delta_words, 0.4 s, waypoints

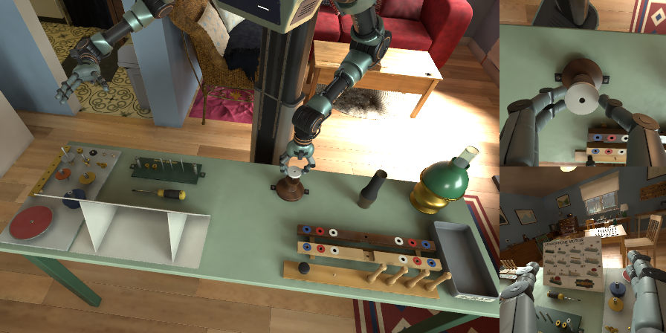R -516 598 796, 22 7 -97, -96 17 -21, 126, tips 0 -75 146, 12 74 147, -12 74 147. L 201 795 658, 1 100 -1, 99 -1 -11, 45, tips 0 32 145, 12 -31 146, -12 -31 146. Base. Camera 916, 4 76 64, 100 -5 0

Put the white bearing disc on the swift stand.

R right 0 L down 11 tipleft 1 close 15t500492498i500506499m500507499 B500500500
